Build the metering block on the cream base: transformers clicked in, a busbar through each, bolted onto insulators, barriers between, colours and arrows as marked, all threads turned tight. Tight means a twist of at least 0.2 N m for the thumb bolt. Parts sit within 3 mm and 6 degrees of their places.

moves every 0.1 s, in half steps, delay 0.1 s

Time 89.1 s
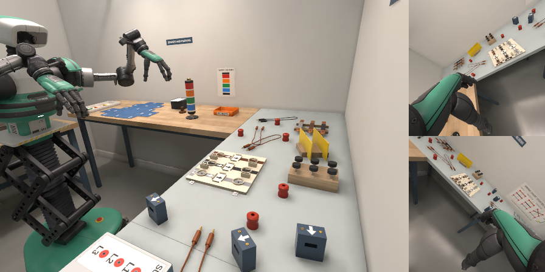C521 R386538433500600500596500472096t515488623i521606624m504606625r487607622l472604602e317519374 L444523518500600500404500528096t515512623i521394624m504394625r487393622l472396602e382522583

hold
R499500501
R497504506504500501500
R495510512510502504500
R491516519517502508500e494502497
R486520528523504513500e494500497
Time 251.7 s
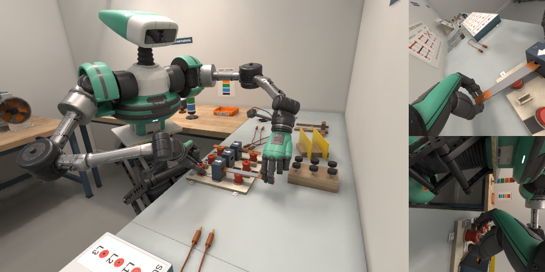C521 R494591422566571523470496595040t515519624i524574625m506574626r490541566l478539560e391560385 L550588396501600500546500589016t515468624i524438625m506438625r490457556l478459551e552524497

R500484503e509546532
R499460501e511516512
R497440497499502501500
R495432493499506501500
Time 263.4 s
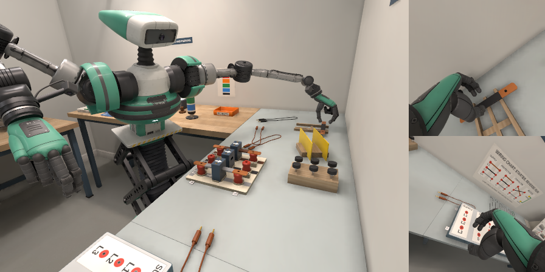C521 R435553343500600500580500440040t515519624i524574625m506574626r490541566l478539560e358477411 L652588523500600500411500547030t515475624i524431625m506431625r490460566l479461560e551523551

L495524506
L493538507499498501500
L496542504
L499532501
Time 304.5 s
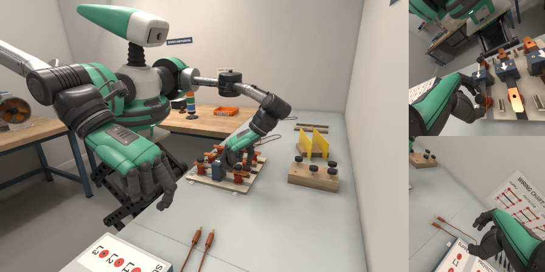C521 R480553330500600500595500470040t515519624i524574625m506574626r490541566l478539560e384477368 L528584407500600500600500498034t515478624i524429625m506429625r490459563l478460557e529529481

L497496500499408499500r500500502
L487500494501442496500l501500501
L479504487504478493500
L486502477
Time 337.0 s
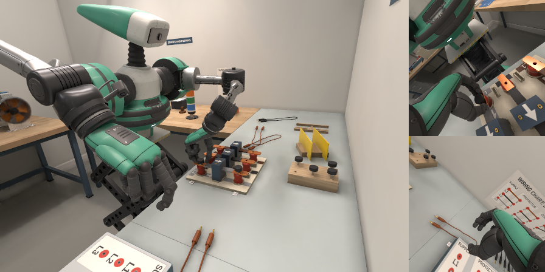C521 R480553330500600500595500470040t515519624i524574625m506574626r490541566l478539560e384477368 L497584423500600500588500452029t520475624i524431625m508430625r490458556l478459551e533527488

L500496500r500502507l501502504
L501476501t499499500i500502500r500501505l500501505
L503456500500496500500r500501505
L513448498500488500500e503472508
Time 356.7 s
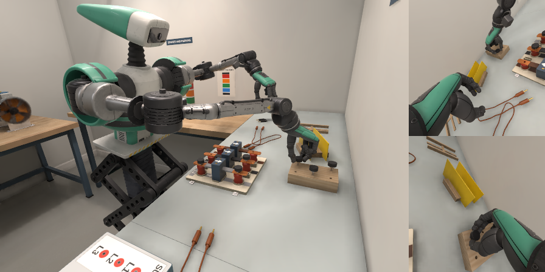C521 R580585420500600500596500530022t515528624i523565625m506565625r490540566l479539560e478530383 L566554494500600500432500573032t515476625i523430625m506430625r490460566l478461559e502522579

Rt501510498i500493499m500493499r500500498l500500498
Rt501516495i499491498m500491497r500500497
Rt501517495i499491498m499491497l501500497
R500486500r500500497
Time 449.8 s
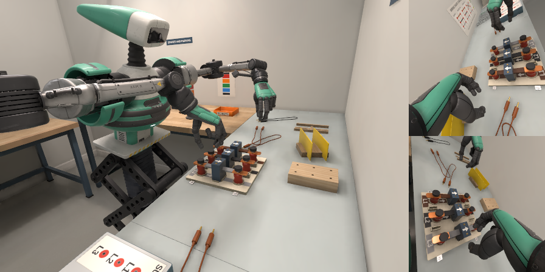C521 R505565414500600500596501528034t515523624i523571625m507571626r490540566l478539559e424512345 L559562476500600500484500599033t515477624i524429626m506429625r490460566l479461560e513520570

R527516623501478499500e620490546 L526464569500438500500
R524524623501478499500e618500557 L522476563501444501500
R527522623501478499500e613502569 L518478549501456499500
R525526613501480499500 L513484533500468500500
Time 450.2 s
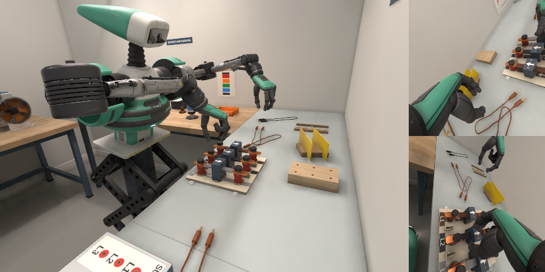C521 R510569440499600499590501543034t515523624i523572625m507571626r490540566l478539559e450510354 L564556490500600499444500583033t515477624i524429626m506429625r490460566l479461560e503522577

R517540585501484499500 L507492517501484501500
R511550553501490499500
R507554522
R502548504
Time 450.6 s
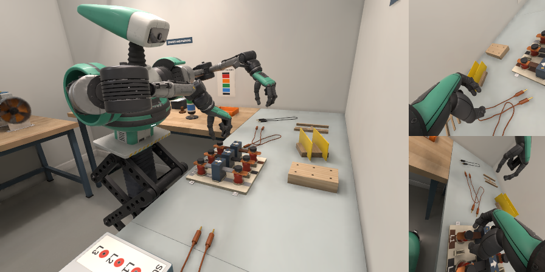C521 R514576458499600500585501553034t515523624i523572625m507571626r490540566l478539559e466514366 L566554495499600500432500573033t515477624i524429626m506429625r490460566l479461560e501522579

R500530497
R499510499
L499500501
hold
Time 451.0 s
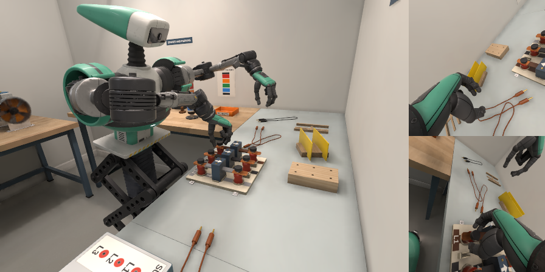C521 R514583459500600500585500553034t515523624i523572625m507571626r490540566l478539559e467518367 L566553495499600500432500574033t515477624i524429626m506429625r490460566l479461560e501522579

R501500501499498501500
R510502507496500504500e515488519
R516504515493500507500
R513502522
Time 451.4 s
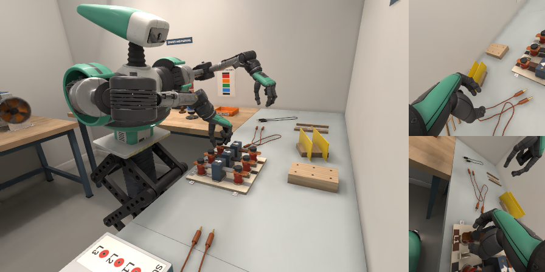C521 R515583460498600499584502554034t515523624i523572625m507571626r490540566l478539559e468517368 L566554495499600500432499574033t515477624i524429626m506429625r490460566l479461560e501522579

R504500528
R507498528t501504500
R518498524t502506500m500501500
R529500513t500507500
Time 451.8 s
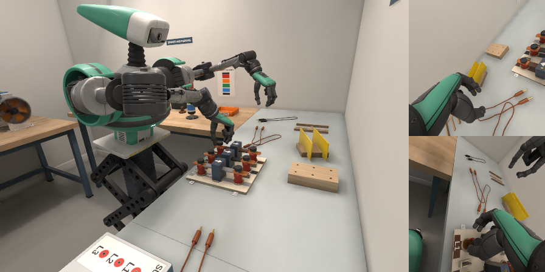C521 R517584464496600497584505554039t515517625i523572625m507571626r490540566l478539559e472517373 L566553495499600500432500574033t515477624i524429626m506429625r490460566l479461560e501522579

R533500500t499508499
R529500486t497508499
R521500473t493507499
R511500464t491503499
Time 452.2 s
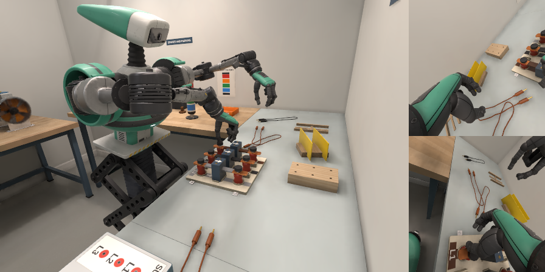C521 R522583466496600497584505554032t522525624i523572625m507572626r490540566l478539559e474517376 L566554495499600500432500574033t515477624i524429626m506429625r490460566l479461560e501522579

R497502462t489497500
R481502470t490490501e482494478
R471502482t493486502
R466502499t498484502
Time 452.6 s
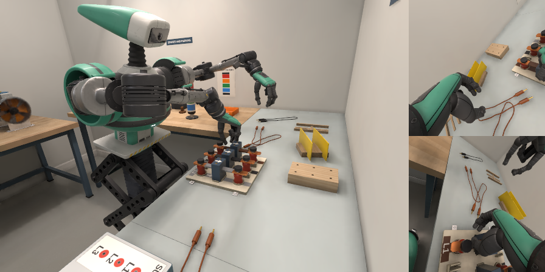C521 R522583460496600497584505553022t512535622i523572625m507572626r490540566l478539559e471517371 L567554495499600500432499574033t515477624i524429626m506429625r490460566l479461560e501522579

R468502512t502487502
R479500524t505493501
R492500530t506497501
R507500528t506501501
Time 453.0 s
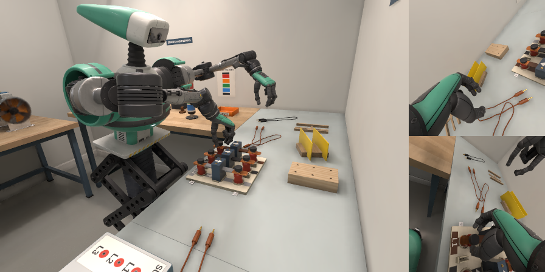C521 R516584462496600497584505554039t510517624i523572625m507572626r490540566l478539559e471517371 L566554495499600500432500574033t515477624i524429626m506429625r490460566l479461560e501522579

R518500522t505503501
R528498511t503506500
R530498500t501508499
R527498484t498508499
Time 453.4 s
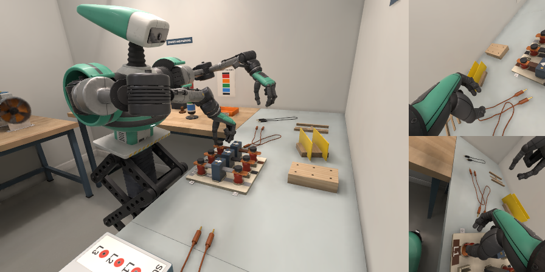C521 R519584466496600497584505554042t519515625i523572625m507572626r490540566l478539559e474518375 L566554495499600500432500574033t515477624i524429626m506429625r490460566l479461560e501522579

R521498473t494509499e491492489
R512500465t490506499
R501502460
R484504467t485494501
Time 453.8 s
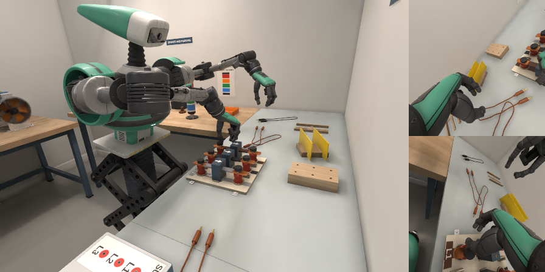C521 R523583464496600497584505553026t525531623i523572625m507572626r490540566l478539559e473517374 L566553495499600500432500574033t515477624i524429626m506429625r490460566l479461560e501522579

R470506476t487487502
R463506494t491482503
R467504510t498481503
R477500525t503488502
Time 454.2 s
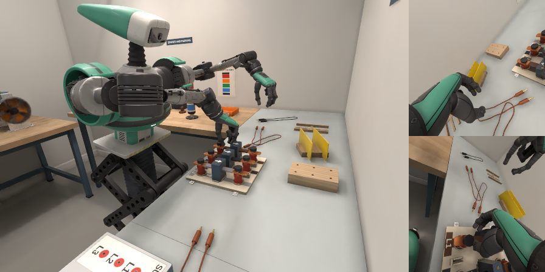C521 R519583459496600497584505553029t506528623i523572625m507572626r490540566l478539559e470517370 L567554494499600500432499574033t515477624i524429626m506429625r490460566l479461560e501522579

R492500530t506494501
R507500528t507499501
R518500522t506503500
R525498511t505507500
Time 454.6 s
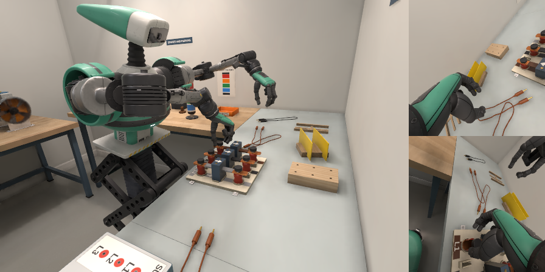C521 R517584465496600497584505554044t511513625i523572625m507572626r490540566l478539559e472517373 L566554495499600500432500574033t515477624i524429626m506429625r490460566l479461560e501522579

R530498500t502510499
R529498486t499512499e499494499
R523498475t495513499
R514500464t491511499
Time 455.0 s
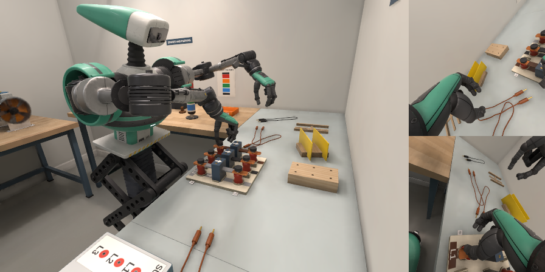C521 R521584466496600497584505554040t524516625i523572625m507572626r490540566l478539559e474518375 L566553495499600500432500574033t515477624i524429626m506429625r490460566l479461560e501522579

R503502460
R487504464t486497500
R473506476t485489502
R466506493t489483503
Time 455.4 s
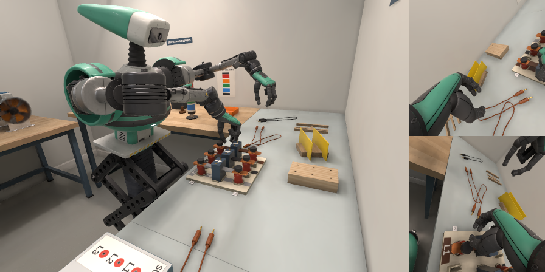C521 R523583461496600497585505553018t518539621i523572625m507572626r490540566l478539559e471517372 L567554495499600500432500574033t515477624i524429626m506429625r490460566l479461560e501522579

R465504509t495479504
R473502524t501481503
R487500529t506489501
R506500529t508496501
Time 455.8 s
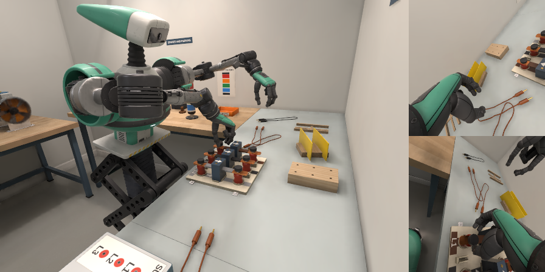C521 R517584461496600497584505554038t505518624i523572625m507572626r490540566l478539559e471517371 L566554494499600500432499574033t515477624i524429626m506429625r490460566l479461560e501522579

R518500522t507501500
R528500511t506506500e512494516
R530498500t503509500
R529498486t500513500
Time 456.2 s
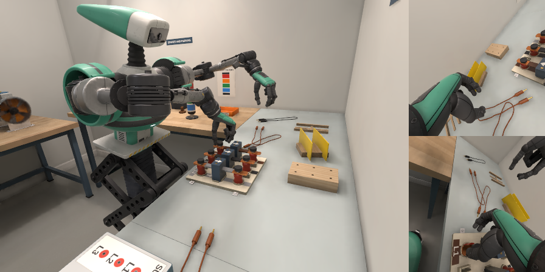C521 R519584466496600497584505554047t516510625i523572625m507572626r490540566l478539559e474517375 L566554495499600500432500574033t515477624i524429626m506429625r490460566l479461560e501522579

R523498475t495515499
R515500465t491514499
R503502460t486510498
R488502465t484501500
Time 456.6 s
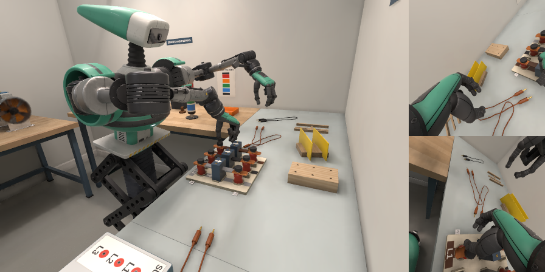C521 R522583464496600497584505553029t528527624i523572625m507572626r490540566l478539559e473517374 L566553495500600500432500574033t515477624i524429626m506429625r490460566l479461560e501522579

R472504475t486492501
R463504491t491486503
R462504501t497482503
R466500502503500497500t502483503
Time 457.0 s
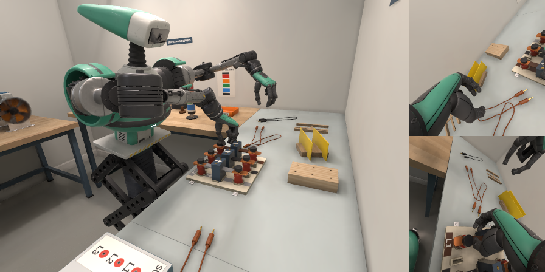C521 R520583459496600497584505553023t507534621i523572625m507572626r490540566l478539559e470517370 L567554494499600500432499574033t515477624i524429626m506429625r490460566l479461560e502522579

R476496497505500491500t504490501
R486496495t506498501
Rt505503500
Rt504504500
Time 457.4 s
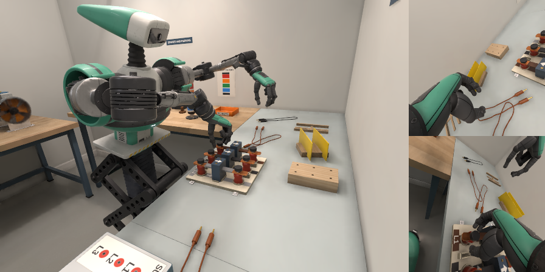C521 R514583459500600499584500554039t511518624i523572625m507572626r490540566l478539559e467518367 L566554495499600500432500574033t515477624i524429626m506429625r490460566l479461560e501522579

Rt502503500
R503500503
R510502507497500506500
R518504513495500509500e521488527
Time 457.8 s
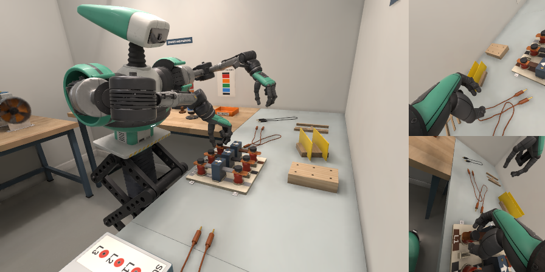C521 R514583459500600499584500554035t515522624i523572625m507572626r490540566l478539559e467518367 L566554495499600500432500574033t515477624i524429626m506429625r490460566l479461560e501522579

R513502522
R504500528
R509502529500500500500t501505499
R520500523
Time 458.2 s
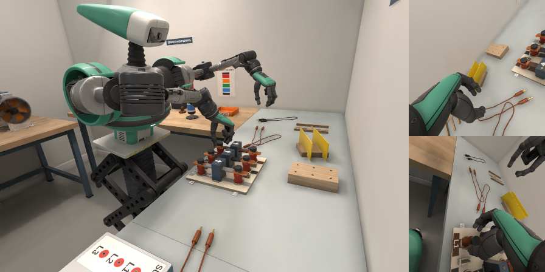C521 R516584463496600497584505554039t514517625i523572625m507572626r490540566l478539559e471516372 L566554495499600500432499574033t515477624i524429626m506429625r490460566l479461560e501522579

R528500511t500508499
R533498500t499509499
R529498486t497509499
R524498473t493507499
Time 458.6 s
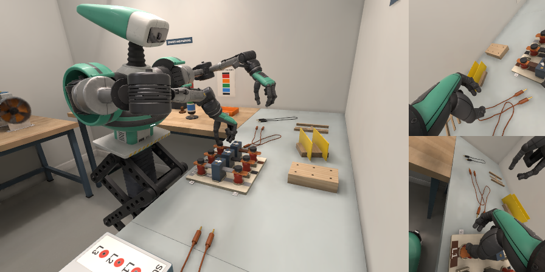C521 R520584466495600497584505554036t521520625i523572625m507572626r490540566l478539559e474517376 L566554495499600500432500574033t515477624i524429626m506429625r490460566l479461560e501522579

R509500465t491503499
R495502463t490497500
R480502471t492492501
R471502482t495488502e485492481
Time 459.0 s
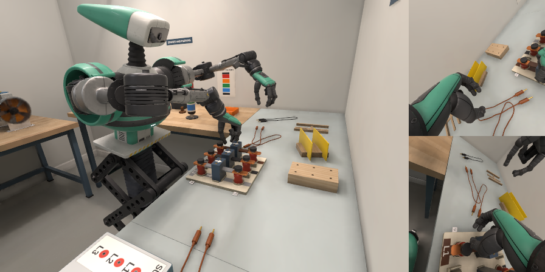C521 R523583461496600497584505554022t515534622i523572625m507572626r490540566l478539559e472517373 L567554495499600500432500574033t515477624i524429626m506429625r490460566l479461560e501522579

R464502495t499487503
R465500503t503488502
R472498502504500496500t504493501
R479498497507492493500t504497501
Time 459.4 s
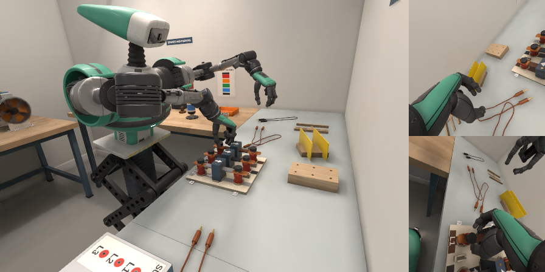C521 R517584459496600497584505554036t510521624i523572625m507572626r490540566l478539559e469516369 L566554495499600500432500574033t515477624i524429626m506429625r490460566l479461560e501522579

R486500495504464496500t503502500e479484478
R496500496500436500500t503504500e487472491
R501498499501422501500
R503498500503420503500
